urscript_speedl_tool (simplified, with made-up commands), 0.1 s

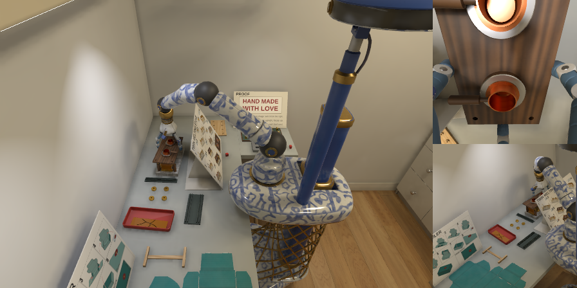R -241 882 1124, 1 100 8, -80 -4 59, 122, tips 0 -74 147, 60 33 148, -57 29 148. Base. Camera 993, 1 62 78, 100 -1 0

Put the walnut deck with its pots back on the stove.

speedl(in_tool([-0.028, 0.019, 0.002, -0.01, 0.03, -0.04]), a=5)
rq_move(64)
set_thumb([0.000, 0.000, 0.000])
set_index([0.000, 0.000, 0.000])
set_middle([0.000, 0.000, 0.000])
set_base([0.000, 0.000, 0.00])
